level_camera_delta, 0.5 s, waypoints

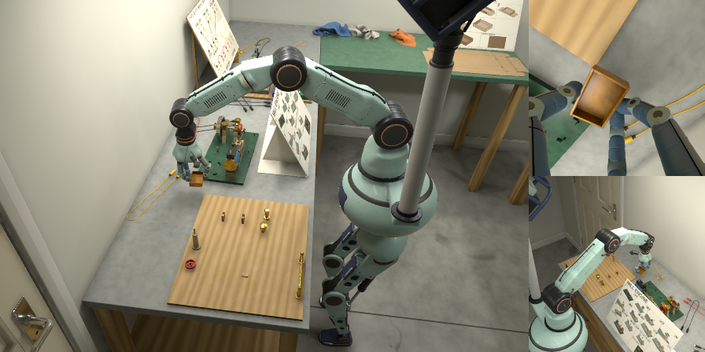R -232 915 1070, -1 100 -1, -100 -1 2, 27, tips 0 -52 147, 6 3 146, -5 3 146. Base. Camera 1853, 2 65 76, 100 -3 0

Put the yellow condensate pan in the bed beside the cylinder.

R517519610501515501485t500512499i487493492m513492491 B500500500
